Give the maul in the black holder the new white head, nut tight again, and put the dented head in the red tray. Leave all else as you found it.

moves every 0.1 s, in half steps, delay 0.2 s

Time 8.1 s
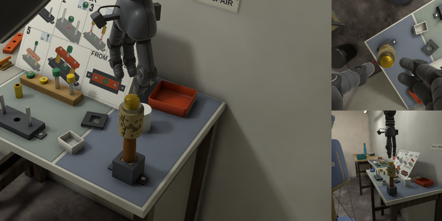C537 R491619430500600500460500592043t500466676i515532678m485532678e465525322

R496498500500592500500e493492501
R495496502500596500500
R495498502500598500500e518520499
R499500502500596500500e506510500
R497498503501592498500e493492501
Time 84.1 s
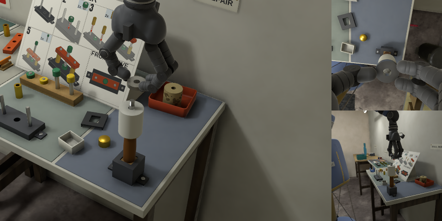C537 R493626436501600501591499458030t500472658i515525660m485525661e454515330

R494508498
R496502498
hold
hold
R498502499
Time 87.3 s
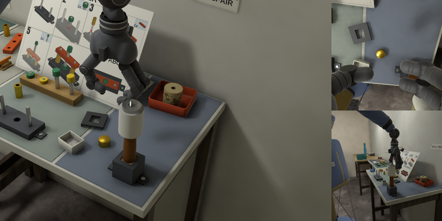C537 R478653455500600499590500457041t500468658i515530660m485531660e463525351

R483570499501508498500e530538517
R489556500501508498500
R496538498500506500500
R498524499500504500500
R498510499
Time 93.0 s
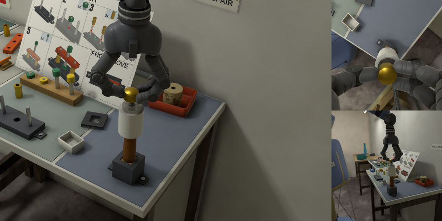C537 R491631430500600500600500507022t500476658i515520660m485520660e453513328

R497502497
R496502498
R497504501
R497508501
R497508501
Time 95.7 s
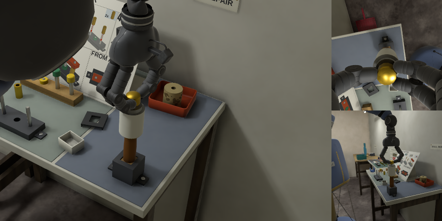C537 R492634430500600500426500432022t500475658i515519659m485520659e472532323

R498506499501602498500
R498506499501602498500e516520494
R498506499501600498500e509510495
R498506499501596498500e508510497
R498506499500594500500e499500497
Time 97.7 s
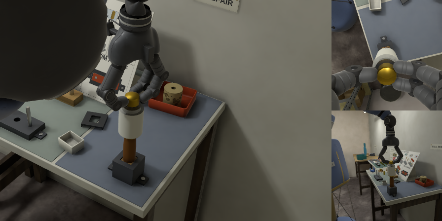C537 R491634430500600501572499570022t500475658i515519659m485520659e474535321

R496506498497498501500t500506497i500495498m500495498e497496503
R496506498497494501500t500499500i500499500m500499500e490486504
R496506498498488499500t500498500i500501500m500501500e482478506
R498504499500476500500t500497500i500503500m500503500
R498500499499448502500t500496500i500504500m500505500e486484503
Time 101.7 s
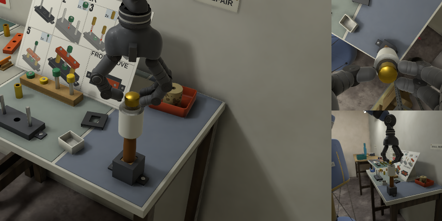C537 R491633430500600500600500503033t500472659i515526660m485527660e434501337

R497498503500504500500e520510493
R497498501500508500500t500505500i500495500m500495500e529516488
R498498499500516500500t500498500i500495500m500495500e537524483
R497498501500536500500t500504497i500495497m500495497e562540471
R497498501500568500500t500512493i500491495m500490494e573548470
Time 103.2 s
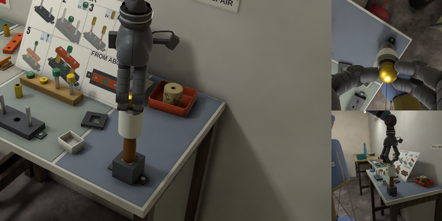C537 R491633430500600500489500401022t500477658i515521660m485521660e459519326

R497500501500604500500
R497500501500604500500t500510495m500490495e526526495
R498500499500604500500
R498500499501602498500e524526495
R497500501501602498500
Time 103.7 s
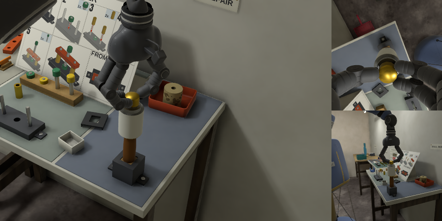C537 R492633430499600500413499450022t500477658i515521660m485521660e466525324

R498500499500602500500t500511495e522524494
R498500499500600500500
R497500501501600498500
R496500500501600498500e519524497
R496500500500600500500
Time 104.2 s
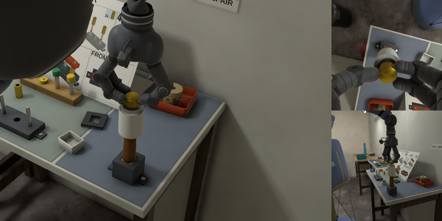C537 R492633430499600500408499538022t500477658i515521660m485521660e471531322

R496500498500600500500e515520500
R497500501500598500500
R496500500500596500500e504504502
R496500500500594500500e493490501
R496500500498596499500
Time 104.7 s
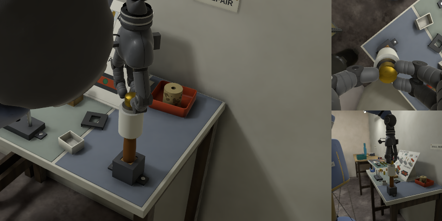C537 R492633429500600501472499596022t500477658i515521660m485521660e475536321

R496500500498598499500e510512502
R497500501500598500500e509512499
R496500500500594500500e494492500
R496498500500566500500
R496498500498530499500i500489495m500489495e495494502
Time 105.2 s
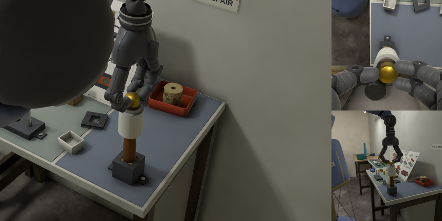C537 R491633429500600500555500583022t500477658i515521660m485521660e475536321

hold
R497498501500500500500
Rt500510495i500490495m500490495
R497500501500498500500t500505498i500495498m500495498e497496501
R497498501500496500500t500499500i500501500m500501500e490488502
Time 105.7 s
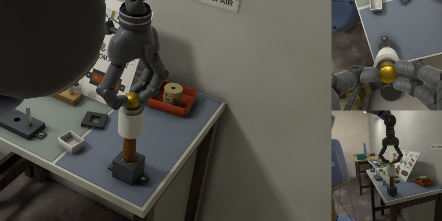C537 R491633429500600500572500570022t500477658i515521660m485521660e474535322

R497498501500490500500t500498500i500502500m500502500e483478504
R497500501500482500500t500497500i500503500m500503500e483480504
R498498499498456499500t500496500i500504500m500504500
R498498499498424499500e486486503
R497496501500404500500i500503500m500503500
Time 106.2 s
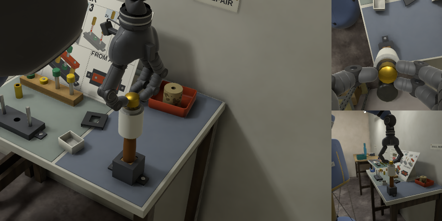C537 R491633429500600500564500577027t500474658i515524660m485523660e470530322

R497496501500400500500e482480501
R498496499500400500500
R500498500500404500500
R499498502500410500500
R499498502500408500500t500500501
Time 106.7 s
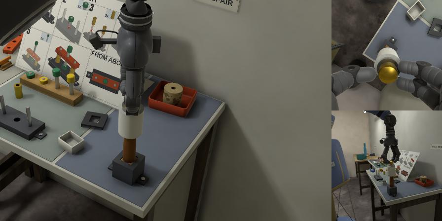C537 R491633429500600500484500599033t500472658i515527660m485527660e466525323

R497496501500404500500
R497496501501400498500
R497496503501398498500e478478510
R498498504498396499500
R498498504498396499500e474476515
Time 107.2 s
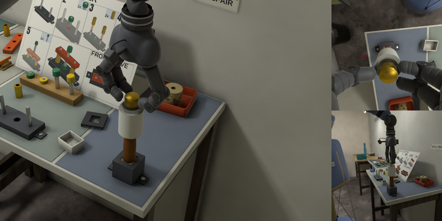C537 R492633429500600500415500552033t500471659i515527660m485527660e462522324

R499498502500396500500
R497496501500394500500e472478510
R497496501500394500500
R495496502500394500500e470474516
R495498502500396500500
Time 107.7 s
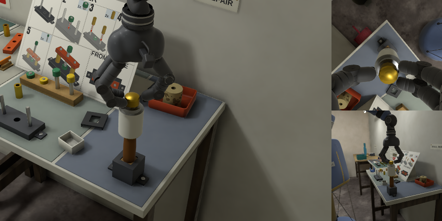C537 R492633430500600500408499461033t500471659i515527660m485527660e455515327

R495496502501396498500
R497498503501394498500e467478517
R497496501500394500500
R496496500500396500500
R496496500500396500500e466478519
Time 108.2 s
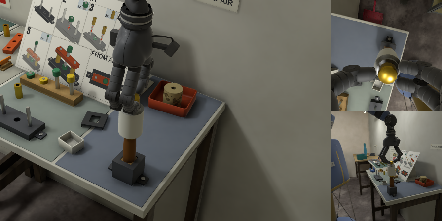C537 R492633430500600500478500403033t500471659i515527660m485527660e446508331

R496498498500396500500
R496498500500398500500
R496498500500400500500e485492511
R496498500500400500500e496498505
R498496499500400500500e503502499
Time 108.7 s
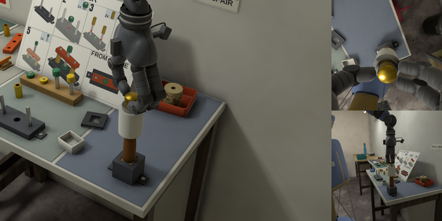C537 R491633430500600500565500424033t500472659i515527660m485527660e436502337

R498496499500400500500e505504498
R496496498500408500500e505504498
R496498500500444500500
R497498501501480498500
hold
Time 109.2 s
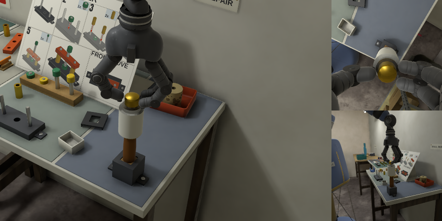C537 R491633430500600500600500499033t500472659i515527660m485527660e435501337

R497496501500500500500
hold
hold
R497498501498502499500t500505500i500495500m500495500e517508496
R497498501500506500500e525514491
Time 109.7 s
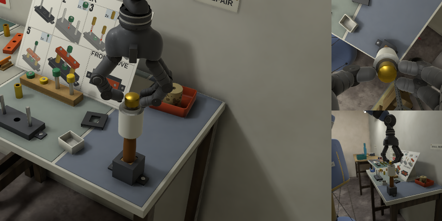C537 R491633430500600500600500502033t500472659i515527660m485527660e435501337

R497498501500514500500i500495500m500495500e535520484
R497498501500524500500t500498500i500495500m500495500e549530477
R497500503500554500500t500502498i500497499m500497499e572548467
R497500501500586500500t500510494i500492496m500493496
R497500501500602500500t500518490i500488493m500488493
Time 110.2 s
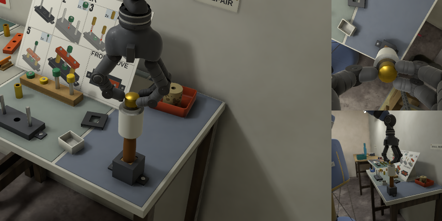C537 R491633430500600500599500488025t500474659i515521660m485521660e441505333

R497498503498604499500m500487493
R496498505500606500500t500517492i500486493m500485493
R497498503500606500500m500486493
R499498502500606500500t500515493i500487494m500486494e534528490
R499498502500604500500m500487494
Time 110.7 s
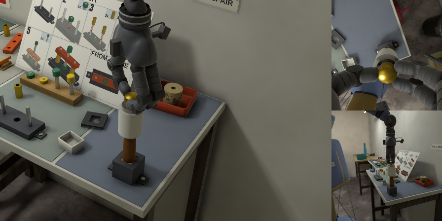C537 R491633430500600500551500414022t500477658i515521660m485521660e454514328

R499498502500604500500t500513494i500488494
R497498501502606501500m500488494e532530491
R497498501502606501500t500512494i500489494
R498498499500606500500t500512495i500489495
R498498499500604500500t500511495m500489495e526528494
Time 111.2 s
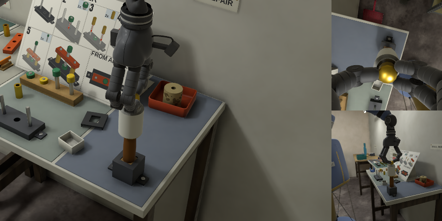C537 R492633430500600500469500405022t500477658i515521660m485521660e462521325

R497500501501604498500
R497500501501602498500e524524495
R498500499500600500500
R498500499500600500500
R498500499500602500500e519526495
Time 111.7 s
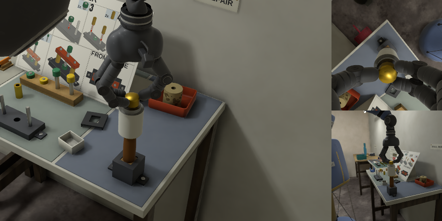C537 R492633430500600500403500477022t500477658i515521660m485521660e468527323

R498500499500602500500
R496500500501600498500
R496500500501600498500e519522497
R496500498500600500500
R496500500500598500500
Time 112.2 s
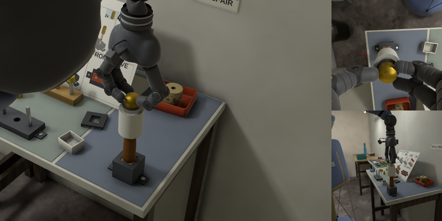C537 R492633430500600501422500563022t500477658i515521660m485521660e473534322

R497500501498596499500e512514503
R496500500498594499500e491488505
R496500500500596500500e492488503
R496500500500598500500
R497500501500598500500e515520500
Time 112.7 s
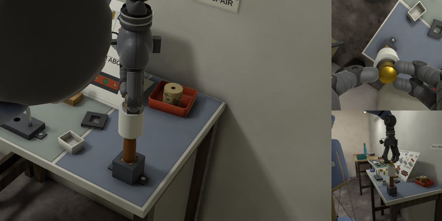C537 R491633429500600500498500600022t500477658i515521660m485521660e475536321

R496500500500596500500e498498504
R495500502500580500500e488486504
R495498502498544499500
hold
hold
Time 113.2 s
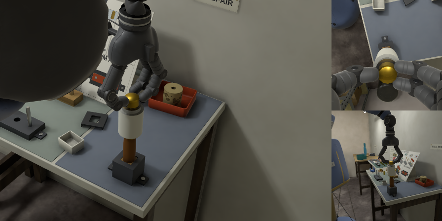C537 R491633430500600501567500574022t500477658i515521660m485521660e474535321

R496498498500500500500
hold
hold
R497500501500498500500t500507497i500492496m500492496e497496503
R497500501500494500500t500502499i500498499m500498499e490486504
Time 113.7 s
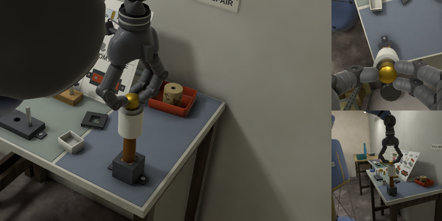C537 R491633429500600500572500570022t500477658i515521660m485521660e474534321

R497498501500488500500t500499500i500501500m500501500e482476506
R497498501500476500500t500498500i500503500m500503500
R498498499500446500500t500496500i500504500m500504500e486484503
R498500499498418499500t500496500i500504500m500504500
R497498501498402499500e482482506
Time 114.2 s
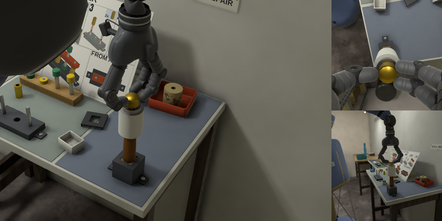C537 R491633430500600501561499579026t500475658i515523660m485523660e471530322

R497496501500398500500t500499500i500502500m500502500
R498496499500402500500
R500496500500406500500
R499496502500410500500
R498498504498408499500t500500501
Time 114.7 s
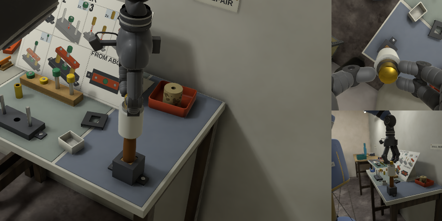C537 R491634429500600500480500598033t500471658i515527660m485527660e466526323

R497498501498402499500e483482510
R497498503500398500500
R497496501500396500500e477476508
R499498502500396500500
R498496504500396500500e473476513
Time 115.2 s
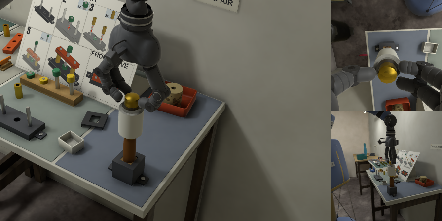C537 R491634430499600500412499548033t500471659i515527660m485527660e462521324

R497498503500396500500
R497496501501394498500e470476514
R497496501501394498500
R497496503500396500500
R497498503500396500500e469476517
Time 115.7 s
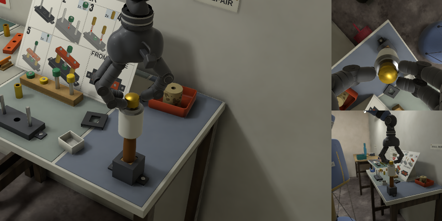C537 R492634430500600500410500456033t500471659i515527660m485527660e454514328

R497498501500394500500
R496496500501394498500
R496496500501396498500
R496496500500396500500e466478520
R496496500500396500500
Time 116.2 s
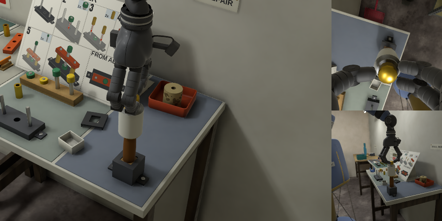C537 R491634430500600500483500401033t500471659i515527660m485527660e446508332

R496498500500396500500
R496498500500398500500
R496498500500400500500e485492511
R496496500501400498500e497498503
R496496498501400498500e505502498
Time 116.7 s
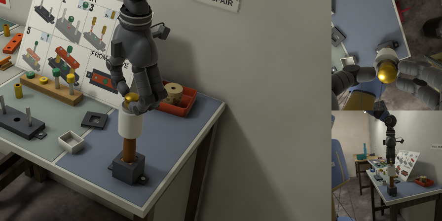C537 R491634430499600500569500428033t500471659i515527660m485527660e436502337

R498496499500400500500e507504499
R497498501498418499500e508506501
R497498501498456499500
R496498500500486500500
hold
